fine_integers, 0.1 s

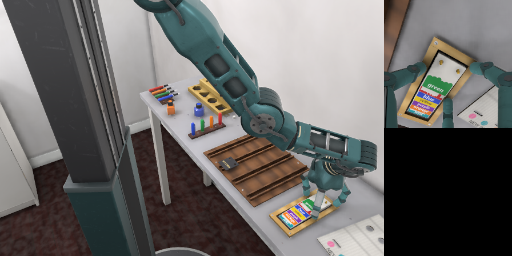R 475 20 19, 0 0 -100, 50 -87 0, 80, tips 0 -49 153, 42 24 153, -42 24 153. Base. Camera 151 -603 752, -5 81 -58, 100 2 -5
47480,2007,1932,-30338,-8084,-62,8028,0,-4857,15280,4194,2421,15267,-4185,2416,15257,0,0,0

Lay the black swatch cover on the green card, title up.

47475,2008,1927,-30337,-8084,-61,8423,0,-5054,15279,4403,2553,15264,-4382,2542,15254,4,0,-2
